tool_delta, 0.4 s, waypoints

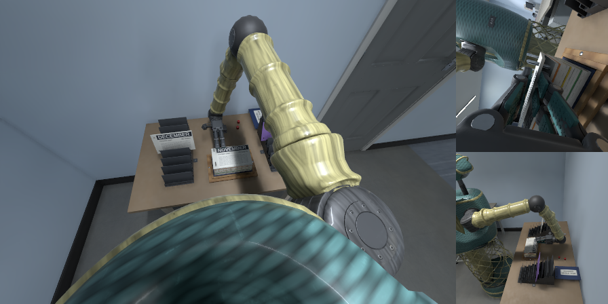R -40 631 493, 15 6 -99, -1 100 6, 13. Base. Head -30 54. Camera 1477, 0 81 59, 100 0 0

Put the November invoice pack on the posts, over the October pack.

R484497483499500500500 B500500500
